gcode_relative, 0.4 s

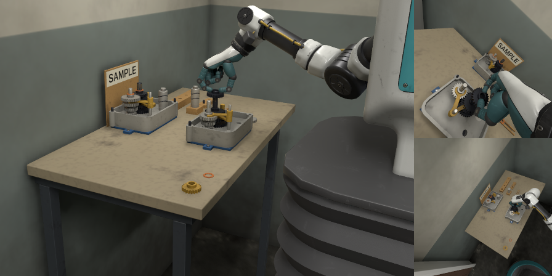R 553 -468 922, 0 7 -100, 95 32 2, 8, tips 19 31 107, 19 62 109, 6 45 63, -10 43 56, -22 42 51. Base. Camera -8 624 1261, 44 -82 -36, -88 -48 4

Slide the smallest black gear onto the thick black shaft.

G91 G1 X-0.9 Y0.5 Z-24.0 A0.2 B0.5 C0.0 S0.0
